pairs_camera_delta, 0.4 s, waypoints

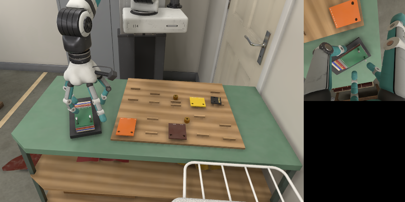R -205 6 741, -2 82 57, -95 15 -26, 74, tips 0 -45 146, 112 -36 130, 27 36 147, -26 37 147, -113 -37 129. Base. Camera 540, 3 -82 -57

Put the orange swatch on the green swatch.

position x=+91 y=+14 z=-2 rotation rx=+0.0 ry=+9.7 rz=+7.5 grip=+1 thumb thumb_x=+0 thumb_y=+0 thumb_z=+0 index index_x=+2 index_y=+0 index_z=-2 middle middle_x=+0 middle_y=+0 middle_z=+0 ring ring_x=+0 ring_y=-1 ring_z=+0 little little_x=+0 little_y=+0 little_z=+0 | base forward=+0 left=+0 turn_left=+0.0
